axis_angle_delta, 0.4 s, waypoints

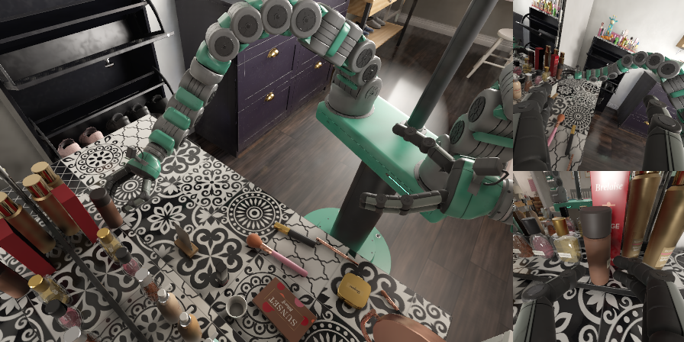R 900 -129 73, 79 54 -29, 56 -83 0, 39, tips 0 -27 144, 12 29 145, -12 29 145. L 461 233 348, 45 -88 -15, -82 -48 32, 126, tips 0 75 145, 12 -74 147, -12 -74 147. Camera 816 410 676, -35 -58 -73, -88 48 4

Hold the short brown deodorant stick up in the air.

right position: 1.8 1.3 -0.6; rotation: 0.14 -0.37 -0.92 0.4; gripper: 5.2; thumb: 0.0 -0.7 0.2; index: 0.0 0.5 0.2; middle: 0.0 0.5 0.2
left position: 0.0 0.0 0.0
